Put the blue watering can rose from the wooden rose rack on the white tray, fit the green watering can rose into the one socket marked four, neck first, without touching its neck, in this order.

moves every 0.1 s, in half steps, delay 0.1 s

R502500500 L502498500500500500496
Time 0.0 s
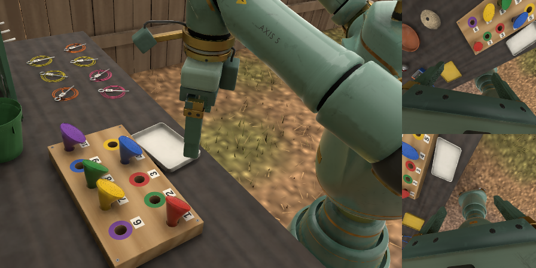C537 R527595461501600500517500599110e560546524 L508586364500600501517499599110e560554319

R506500510 L496506512500498502500
R514498526 L487518532500494506493
R523498546 L477532556500488512500
R531498562 L469544576498484518493
R535500569 L463552587500482520500
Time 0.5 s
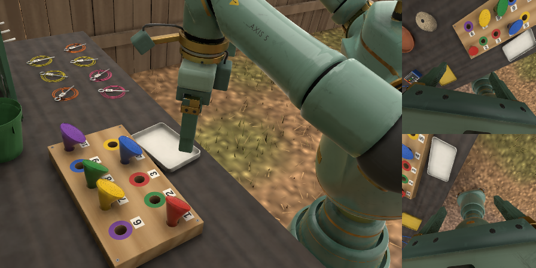C537 R530595467500600500517500599110e562546530 L504591372494600500511500599092e557554321

R535500569 L461556591500482522493
R533500569 L461556591500482522500
R535498569 L461554591500482522493
R535498569 L463554593502482522500
R535500569 L461554591502482522492
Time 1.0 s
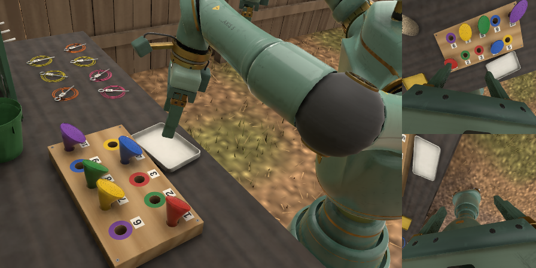C537 R539595485500600500517500599110e574548546 L493606396477597496493503600078e544555334

R531500560 L461554589500480522500
R527498550 L461554587500480522500
R517498532 L463552575502482520500
R508498514 L467550555502488514500
L473546532502494510500
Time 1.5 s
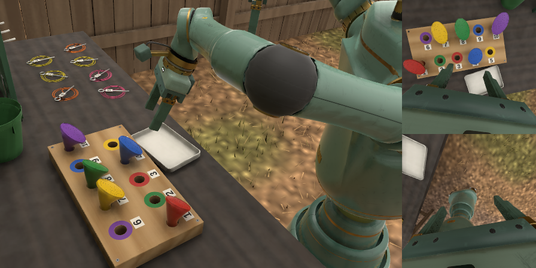C537 R546595498500600500517500599110e585551557 L483620418462592490476501597070e532558355

L478544510500498506497
L486532500
L494514498
hold
hold
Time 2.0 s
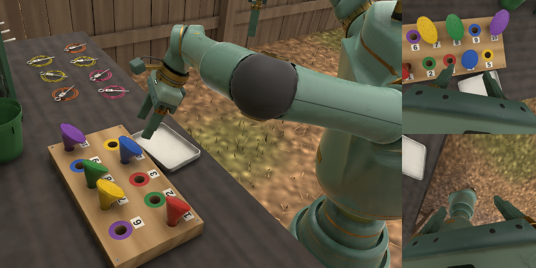C537 R546595498501600500517500599110e585551557 L479628420460591489474500597067e529563361

hold
L500498500
R502500500
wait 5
R502498500 L502498500
hold
hold
L500500498
L490516496500498500500
L480534494
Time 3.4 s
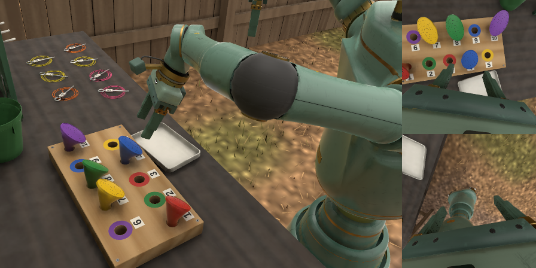C537 R546595498501600500517500599110e585551557 L479628420459591489474500597067e529563361

L474546494
L474548494502500502500
L478544494
L480540494
L484536496
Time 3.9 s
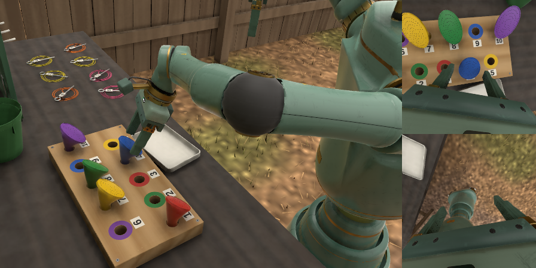C537 R546595498501600500517500599110e585551557 L472640418459591489473500596067e527571362

L486532496
L492518498
L498506500500500500500
hold
L502498500500500500460
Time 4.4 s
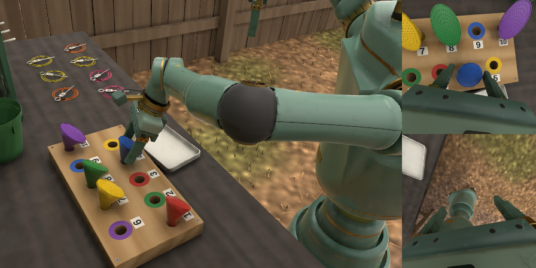C537 R546595498501600500517500599110e585551557 L469646418459591489473500596067e526576363

L502498500500500500460
L502498500500500500460
L502498500500500500490
L500498500500500500490
L500498500500500500490
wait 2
